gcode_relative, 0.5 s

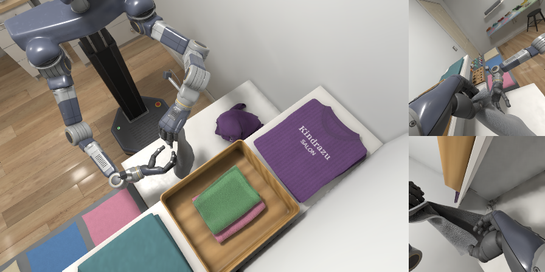R 598 -23 282, -42 90 11, 89 43 -13, 33, tips 15 23 124, 21 71 126, 4 71 125, -13 72 122, -27 74 109. L 603 9 453, 5 -16 -99, -26 95 -17, 2, tips 18 -40 123, 22 -58 125, 4 -56 125, -13 -53 120, -28 -53 109. Base. Camera 960 -88 1286, -30 21 -93, 58 81 0

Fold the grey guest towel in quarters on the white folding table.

T1 G91 G1 X-10.6 Y27.1 Z3.4 A0.0 B0.0 C0.0 S33.1
T2 G91 G1 X0.0 Y0.0 Z0.0 A0.0 B0.0 C0.0 S0.0
